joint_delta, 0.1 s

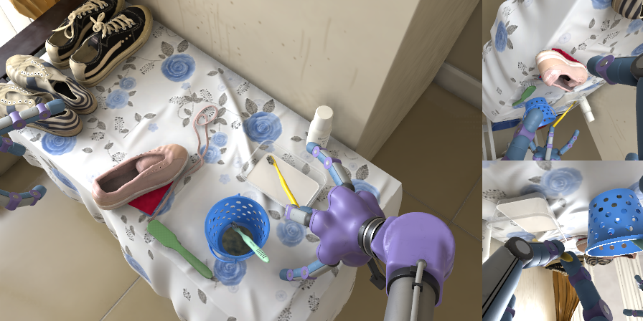R joints 16 11 45 80 -67 -119, 586 -223 109, 32 60 -73, -29 80 53, 1, tips 0 -11 178, 116 0 177, 0 10 179, -116 0 177. L joints -6 16 78 72 -64 -131, 512 265 150, 40 -48 -79, 64 75 -13, 84, tips 0 52 179, 144 0 160, 0 -51 179, -146 0 157. Camera 263 -214 953, 42 13 -90, 28 -96 -1

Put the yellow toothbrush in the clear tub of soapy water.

R506499485501506489499t500509495i500500500m500486492r500500500 L500500500500500500499t500500500i503500497m500500500r499500499
